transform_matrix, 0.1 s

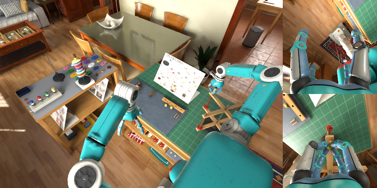R 244 -679 265, 0 -2 -100, -97 -24 1, 10, tips 0 -12 122, 12 0 123, 0 12 122, -12 0 123. L 419 -12 492, 1 0 -100, 0 -100 0, 126, tips 0 73 123, 73 0 123, 0 -73 123, -73 0 123. Base. Camera 121 232 1133, 44 -48 -76, -75 -66 -2
right matrix: 0.243 -0.970 -0.004 0.244 -0.970 -0.243 -0.020 -0.679 0.019 0.009 -1.000 0.265; gripper: 0.010; thumb: 0.000 -0.012 0.122; index: 0.012 0.000 0.123; middle: 0.000 0.012 0.122; ring: -0.012 0.000 0.123
left matrix: 1.000 -0.005 0.006 0.419 -0.005 -1.000 0.000 -0.012 0.006 0.000 -1.000 0.492; gripper: 0.126; thumb: 0.000 0.073 0.123; index: 0.073 0.000 0.123; middle: 0.000 -0.073 0.123; ring: -0.073 0.000 0.123
base: 0.000 0.000 0.000

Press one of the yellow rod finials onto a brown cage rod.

right matrix: 0.243 -0.970 -0.004 0.244 -0.970 -0.243 -0.020 -0.679 0.019 0.008 -1.000 0.264; gripper: 0.000; thumb: 0.000 0.006 0.110; index: -0.018 0.000 0.100; middle: 0.000 -0.017 0.101; ring: 0.018 0.000 0.101
left matrix: 1.000 -0.005 0.005 0.419 -0.005 -1.000 0.000 -0.013 0.005 0.000 -1.000 0.492
